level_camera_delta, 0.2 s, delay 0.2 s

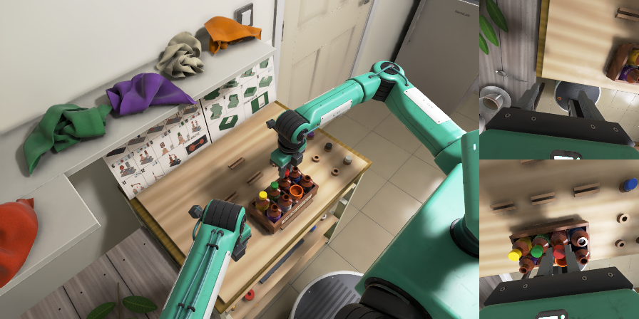R 126 805 581, 0 100 0, 73 0 68, 23. L -47 769 288, 0 100 0, 73 0 68, 80. Base. Camera 953, -2 79 62, 100 3 0

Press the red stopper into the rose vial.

R500514500500500499489 L500500500 B500500500
